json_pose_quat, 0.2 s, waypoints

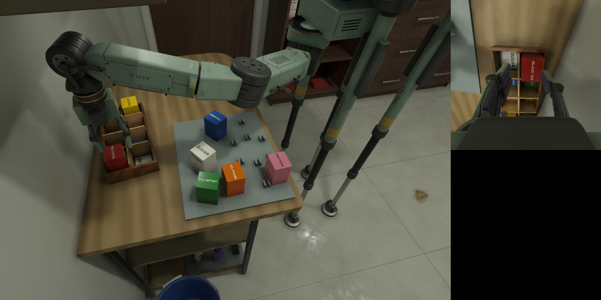R 852 174 925, 0 0 -100, 99 15 0, 57. Base. Camera 681 687 1410, -17 -64 -75, -97 26 1
{"arm": {"position": [0.852, 0.174, 0.925], "rotation": [0.001, 0.654, 0.757, 0.002], "gripper": 0.057}, "base": [0.000, 0.000, 0.000]}

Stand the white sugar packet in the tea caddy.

{"arm": {"position": [0.818, 0.184, 0.928], "rotation": [0.001, 0.631, 0.776, 0.003], "gripper": 0.063}}
